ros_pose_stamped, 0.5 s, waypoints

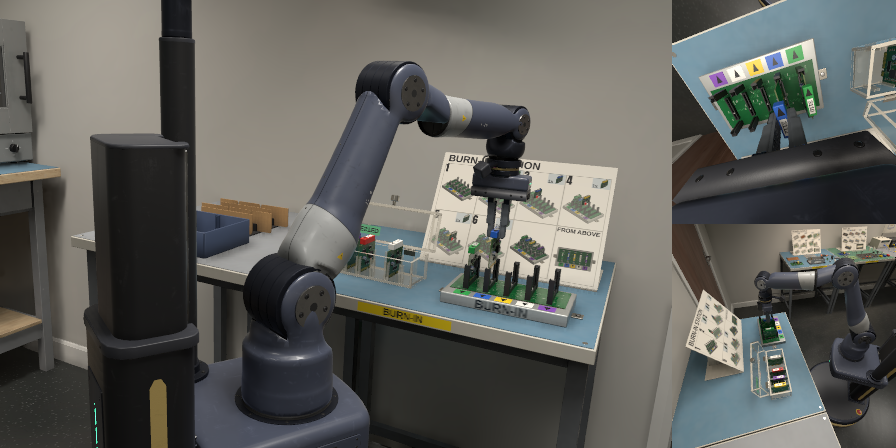R 584 73 146, 0 0 -100, -51 86 0, 13. Base. Camera -360 -769 431, 53 82 -23, 84 -54 4
pose: {position: {x: 0.5841, y: 0.0732, z: 0.1456}, orientation: {x: -0.264, y: 0.965, z: 0.000, w: 0.001}}
gripper: {position: 0.0127}
base: {forward: 0.0000, left: 0.0000, turn_left: 0.000}

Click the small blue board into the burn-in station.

pose: {position: {x: 0.5842, y: 0.0740, z: 0.1018}, orientation: {x: -0.264, y: 0.965, z: 0.000, w: 0.001}}
gripper: {position: 0.0000}
base: {forward: 0.0000, left: 0.0001, turn_left: 0.000}
